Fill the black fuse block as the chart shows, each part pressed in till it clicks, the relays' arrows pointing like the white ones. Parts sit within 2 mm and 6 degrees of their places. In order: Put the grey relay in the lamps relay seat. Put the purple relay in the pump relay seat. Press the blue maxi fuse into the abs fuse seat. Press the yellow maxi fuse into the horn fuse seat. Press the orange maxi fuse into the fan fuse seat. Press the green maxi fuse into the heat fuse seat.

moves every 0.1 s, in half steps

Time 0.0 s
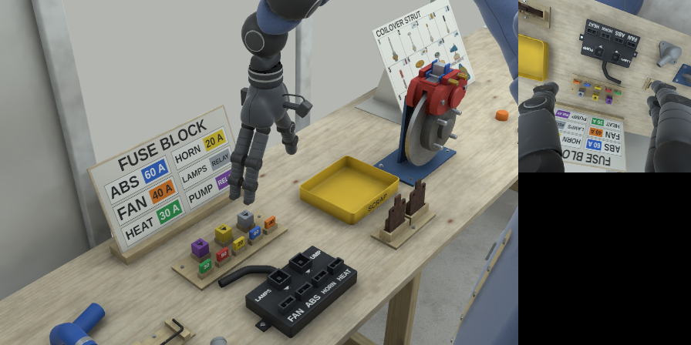C534 R498658489500600500447500415152t500408677i515590678m485590678e582544553

R500498497
B495498500
B485494500
B477491501
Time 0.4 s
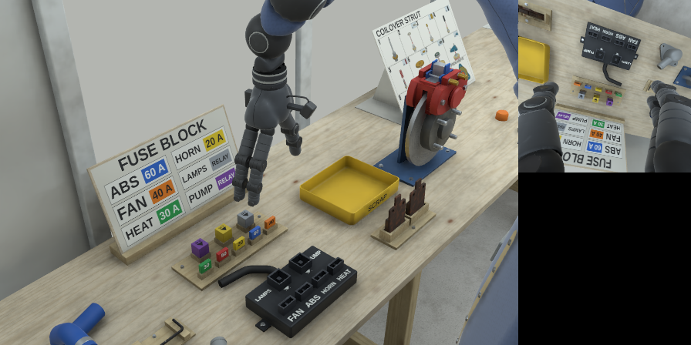C534 R501659488500600499447500415152t500408677i515590678m485590678e586545552

B478492501
hold
hold
hold
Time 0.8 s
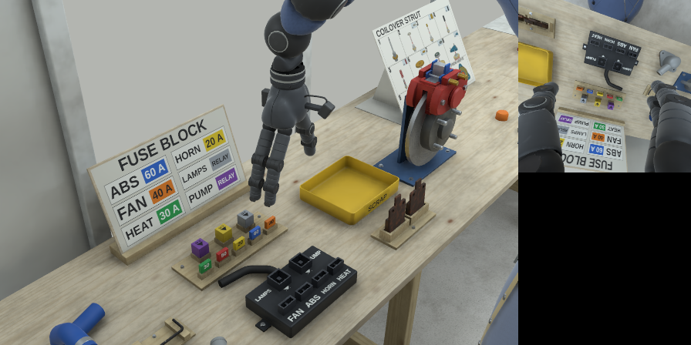C534 R506658487500600499447499415152t500408677i515590678m485590678e590545551

hold
hold
hold
hold
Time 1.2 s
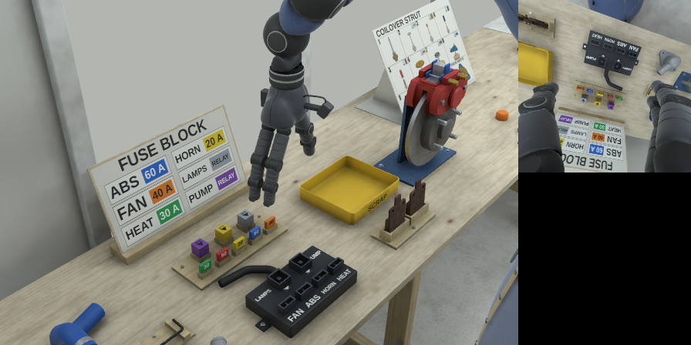C534 R507658487500600499447499415152t500408677i515590678m485590678e591544551

hold
hold
hold
R497500506500486500500t500504500i500496500m500496500
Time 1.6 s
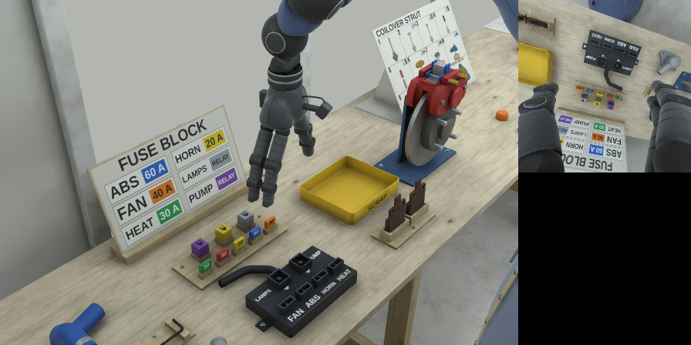C534 R506658487500600499448499415152t500408677i515590678m485590678e591545551

R492504515500472500500t500512500i500488500m500488500
R485510525500468500500
R479516533501468501500t500510499i500489499m500489499
R476524542501468501500t500508499i500490499m500490499e497512508
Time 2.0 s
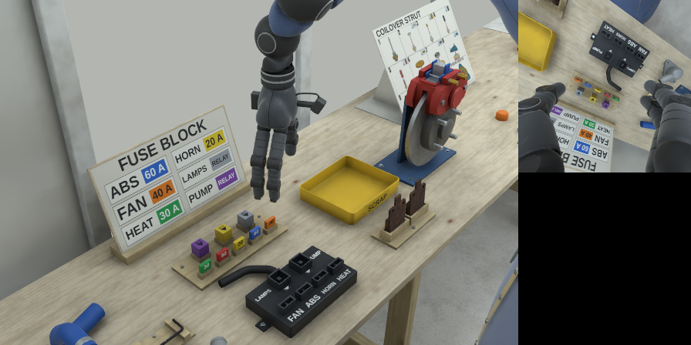C534 R502662494500600499470499405132t500421677i515576678m485576678e591546553

R473528547501468501500t500507500i500489500m500489500
R473532547500468500500t500506500i500488500m500488500
R475536546500468500500t500506500i500487500m500487500
R475540543501468501500t500507500i500488500m500488500
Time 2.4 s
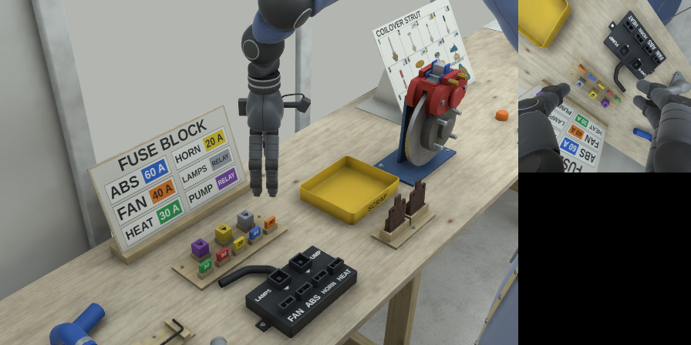C534 R497670505500600499495499400109t500430677i515562678m485562678e589550555

R475540543503468503500t500508500i500488500m500488500e486518508
R478542540501468501500t500508500i500488500m500488500
R476542539501468501500t500509500i500488500m500488500
R478546538501468501500t500509500i500488500m500488500
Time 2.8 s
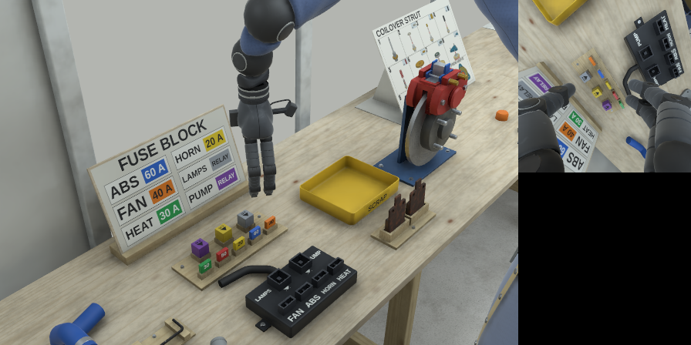C534 R491680514500600499519499402086t500439677i515548678m485548678e585554557

R479548536501468501500t500510500i500488500m500488500
R481550535501470501500t500510500i500488500m500488500
R481550532501468501500t500510500i500488500m500488500e479552525
R484552529501468501500t500512500i500488500m500488500e481556526
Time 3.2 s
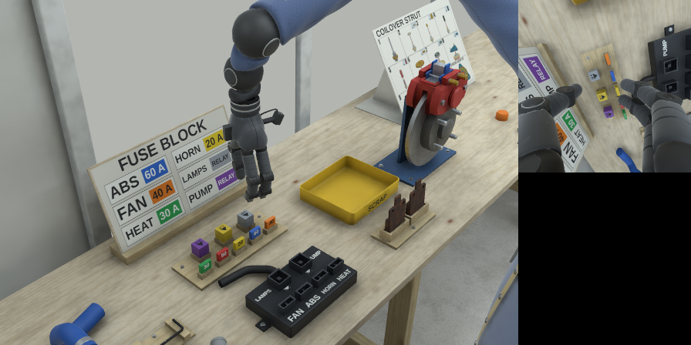C534 R487691522500600499542499409061t500451677i515534678m485534678e581562560

R485554528501468501500t500512500i500495500m500495500e481546518
R485548522501468501500t500512500i500495500m500495500e482548519
R490542515501468501500t500512500e484554524
R494532511501468501500t500503499i500497499m500497499e488540517
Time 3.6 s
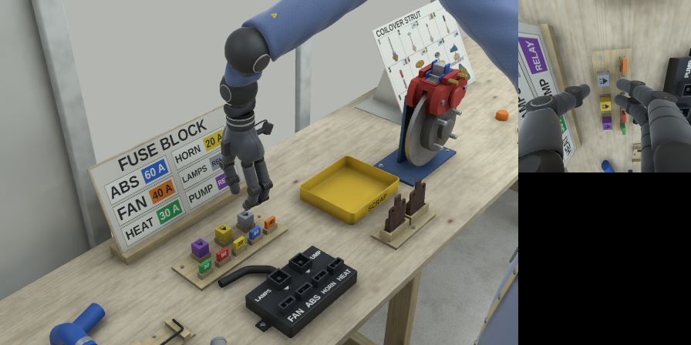C534 R485701527500600500561500420042t500464677i515529678m485529678e578572565

R497524506501470501500t500514496i500488497m500488497
R497510500501482501500t500505500i500499500m500499500
Rt500513497i500492498m500492498
Rt500498502i500506502m500506502
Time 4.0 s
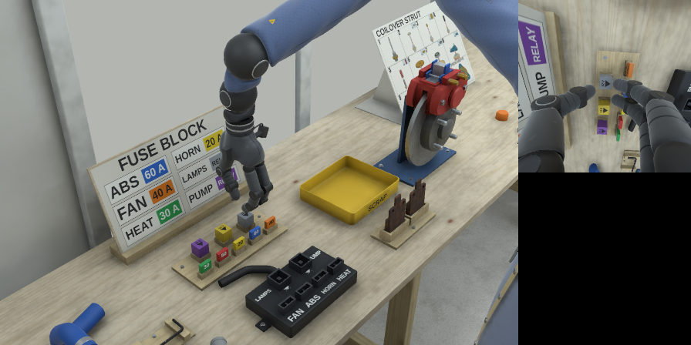C534 R484705528500600500572500430024t500475675i515522677m485522677e577574565

Rt500498501
hold
Rt500498501
R502496496
R502494496
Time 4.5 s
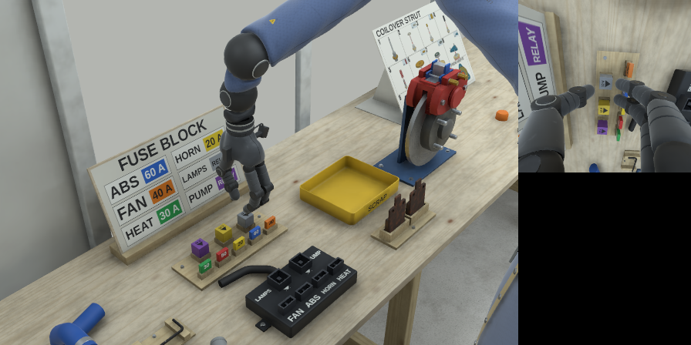C534 R484705528500600500571500430034t500471677i515527678m485527678e577574565

hold
hold
hold
R504512496
R504528496
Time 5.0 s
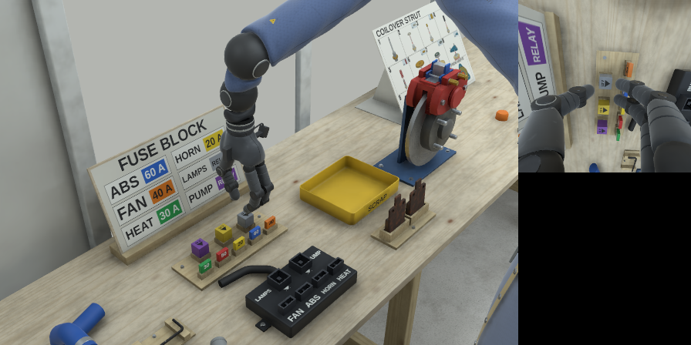C534 R484705528500600500571500430034t500471677i515528678m485528678e577575566

R503536497
R501534499
R500528497
R502522496t500504500i500495500m500495500
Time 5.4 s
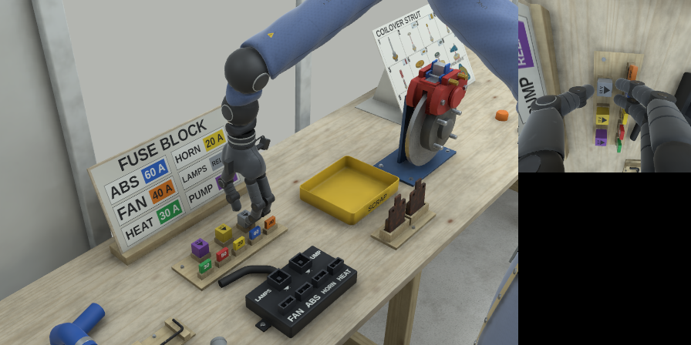C534 R485713528500600500571500430034t500471677i515528678m485528678e575579567

R502514496t500505500e494506500
R501506499t500505500i500494500m500494500e496504498
Rt500502499i500498499m500498499
Rt500506498i500495498m500495498
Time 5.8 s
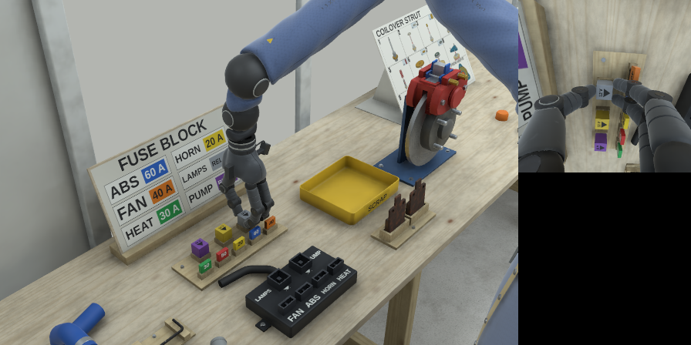C534 R485715528500600500571500430026t500475677i515523678m485523678e574580567

Rt500511496i500492497m500492497
R500492497t500514495i500490497m500490497
R502470496
R503450489t500512496i500490497m500490497
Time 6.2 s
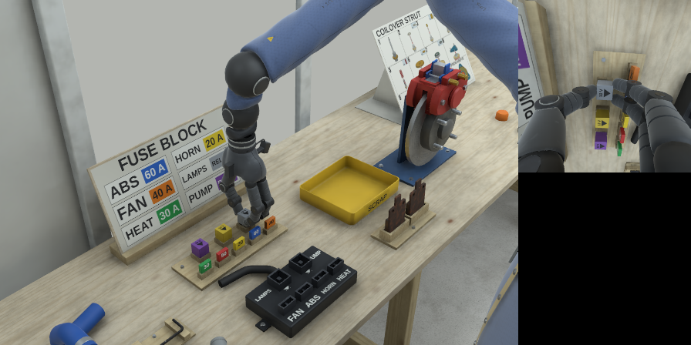C534 R485715528500600500571500430023t500477676i515522678m485522678e575579567

R512442464
R523446434
R531458413e493472481
R532472406e485476478
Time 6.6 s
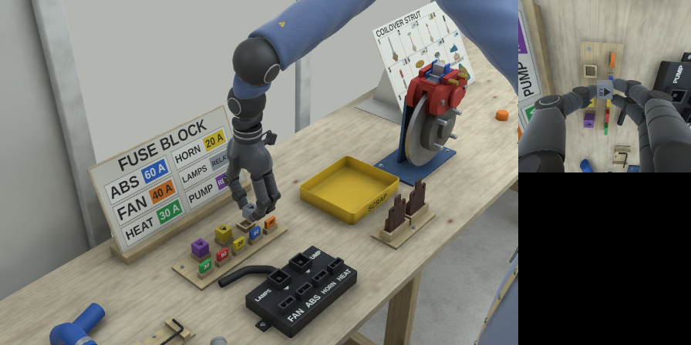C534 R488703518499600500571501430022t500477676i515522678m485522678e576572564

R533480403e481484480
R535486403e477490478
R534490402t500511497i500492498m500491498e472492477
R534494402t500512496i500491497m500490497e467496476
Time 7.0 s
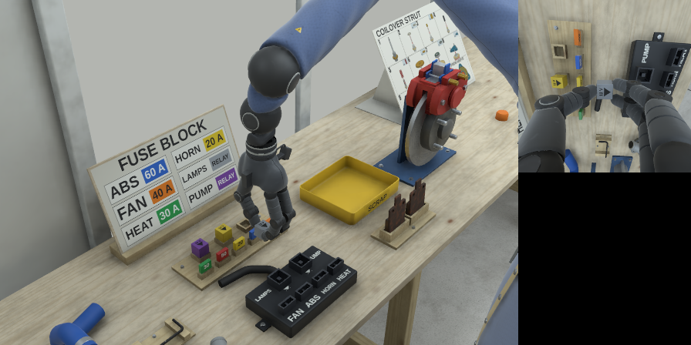C534 R495700497499600501571501430022t500477676i515522678m485522678e571568558

R534500405e463498472
R531506410499500499500i500490497
R523514431
R514516457
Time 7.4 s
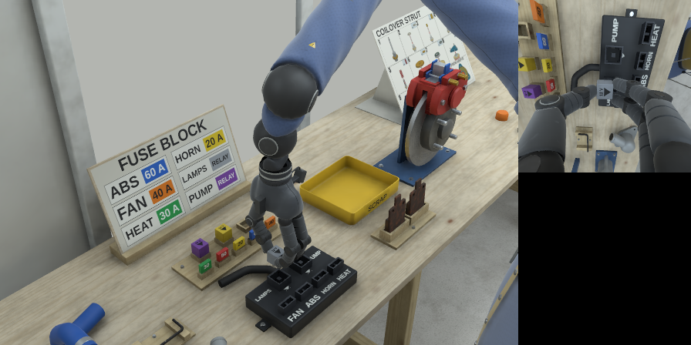C534 R501701477499600501571501430022t500477676i515522678m485522678e562567552

R511510479t500510496i500492497m500491497
R504502493t500508497i500494498m500493498
hold
hold
